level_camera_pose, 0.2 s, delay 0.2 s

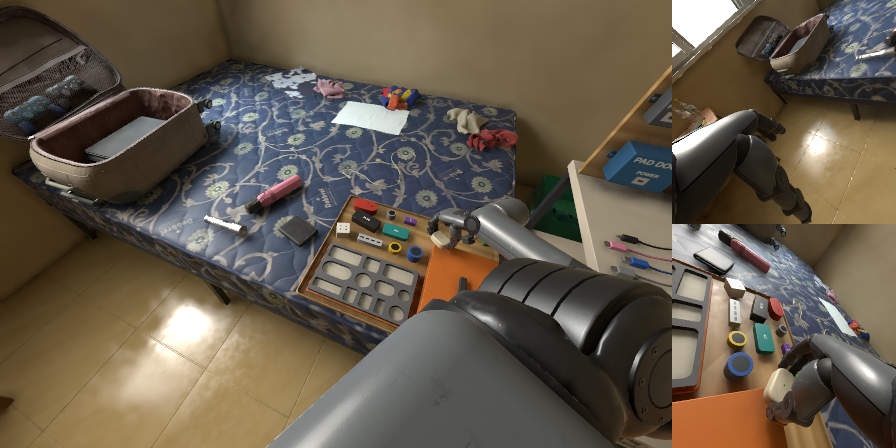R 321 634 479, 1 100 0, -46 0 89, 50, tips 16 13 124, 26 79 125, 6 79 125, -13 41 58. L -573 390 -57, 0 100 0, 62 0 -79, 96, tips 17 13 122, 29 -106 123, 6 -107 125, -18 -107 121. Base. Head -38 50. Camera 724, 0 76 64, 100 0 0
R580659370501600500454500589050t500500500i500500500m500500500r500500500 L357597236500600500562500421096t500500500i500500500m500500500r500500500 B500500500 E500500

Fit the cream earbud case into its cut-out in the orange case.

R559659355500600500429500570035t502519498i499491499m500490498
